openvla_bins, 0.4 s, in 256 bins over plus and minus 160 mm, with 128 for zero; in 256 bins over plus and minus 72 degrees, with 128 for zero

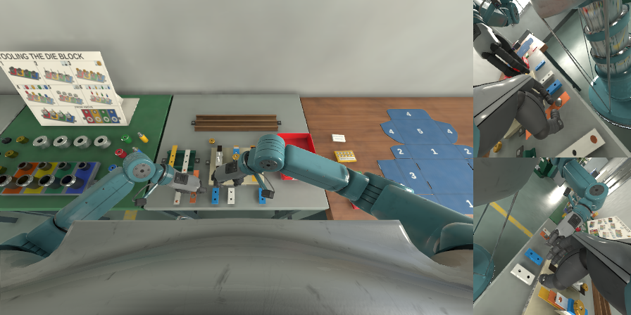R -27 89 538, 0 47 88, -100 -4 2, 33, tips 15 23 124, 24 71 125, 7 70 125. L -158 129 590, 0 47 88, -100 0 0, 6, tips 18 -31 106, 18 -62 108, 6 -44 65. Base. Head 0 62. Camera 610, 0 -47 -88

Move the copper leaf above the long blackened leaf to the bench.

102 61 156 128 128 128 86 128 128 128 128 128 128 128 129 128 128 137 145 128 128 128 6 128 128 128 128 128 128 128 127 128 128 128 128 128 128
